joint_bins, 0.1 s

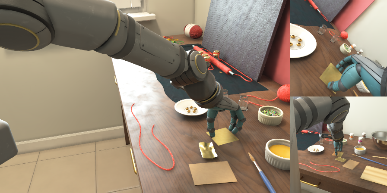R joints 68 75 45 68 95 -25 -135, 523 -393 767, 0 0 -100, 79 -61 1, 43, tips 13 11 105, 18 67 105, 4 67 105. Torso joints 540. Camera 1 -543 1135, 72 53 -45, 56 -82 -6

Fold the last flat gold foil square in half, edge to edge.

128 128 128 128 128 128 128 137 128 128 128 128 128 128 128 128 128 128
